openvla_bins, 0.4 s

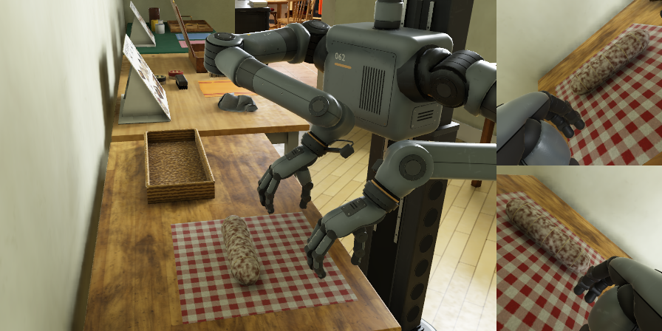R 88 88 1102, -3 92 40, -98 6 -20, 62, tips 17 8 124, 27 86 125, 6 87 125, -16 86 121. L 163 175 898, -3 92 39, 98 -6 20, 61, tips 17 -8 124, 27 -86 125, 6 -86 124, -16 -86 121. Base. Camera 578, 1 -92 -40

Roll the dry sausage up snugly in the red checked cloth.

147 145 147 127 128 128 166 128 128 128 128 128 128 128 128 128 128 128 128 128 145 135 128 128 128 163 128 128 128 128 128 128 128 128 128 128 128 128 128 128 128
